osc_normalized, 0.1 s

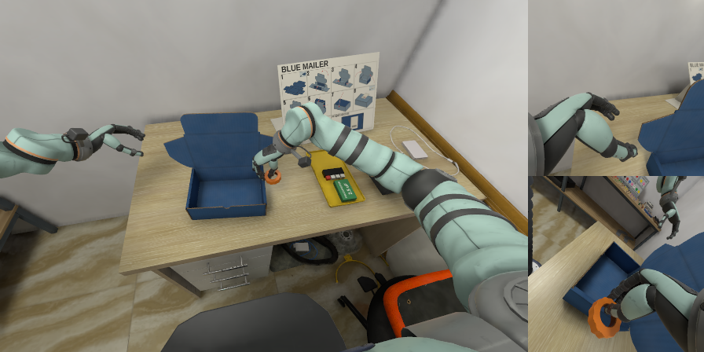R 486 -111 126, -6 -8 -100, 24 97 -9, 3, tips 12 32 104, 18 47 106, 3 47 105. L 594 217 211, 6 -74 -67, -100 -9 1, 55, tips 13 -6 105, 18 -73 105, 4 -73 105. Base. Head -12 47. Camera 126 -17 620, 59 -14 -80, -21 -98 2

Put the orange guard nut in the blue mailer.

[0.002, 0.160, -0.025, 0.025, -0.013, 0.045, 1.00, 0.000, 0.000, 0.000, 0.000, 0.000, 0.000, 0.000, 0.000, 0.000, -0.001, 0.002, 0.000, 0.000, 0.000, 0.000, -0.35, 0.000, 0.000, 0.000, 0.000, 0.000, 0.000, 0.000, 0.000, 0.000, 0.000, 0.000, 0.000, 0.000, 0.000]
